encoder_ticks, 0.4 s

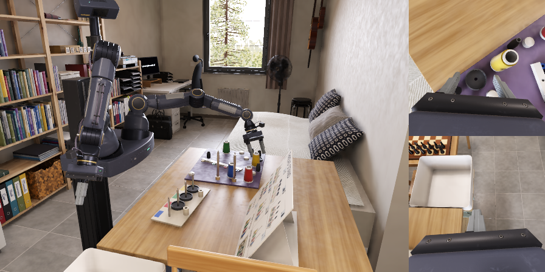R joints -11 26 -76 131 5 -5 26, 227 -542 955, 6 -53 -85, -99 -10 0, 0. L joints 27 77 41 37 -42 54 -46, 737 286 870, 36 -30 -89, -64 -76 0, 78. Torso joints 575. Base. Camera 865 -1249 1465, -26 91 -31, 96 28 0
1920,2349,1182,3540,2107,1992,2343,0,2351,2922,2519,2463,1570,2667,1519,78,575,0,0,2048

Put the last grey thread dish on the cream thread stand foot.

1920,2349,1182,3540,2107,1992,2343,0,2355,2948,2513,2453,1570,2650,1508,78,575,0,0,2048
